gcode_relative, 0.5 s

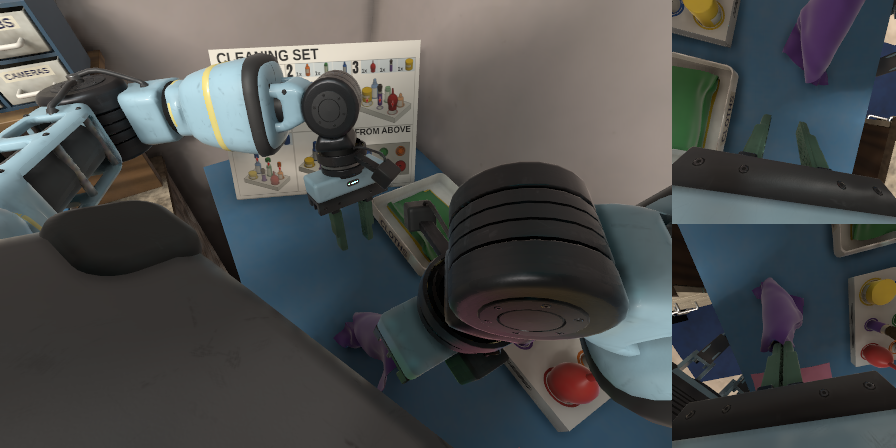R 316 25 146, 2 5 -100, 89 -46 0, 2. L 433 184 92, -16 -32 -94, -89 46 0, 36. Base. Head 36 52. Camera 188 44 483, 50 36 -79, 59 -81 0

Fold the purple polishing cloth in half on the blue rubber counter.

T1 G91 G1 X39.2 Y14.3 Z66.6 A6.2 B-3.5 C-0.1 S0.0
T2 G91 G1 X-2.3 Y-18.7 Z6.1 A-9.5 B4.6 C-0.5 S40.2
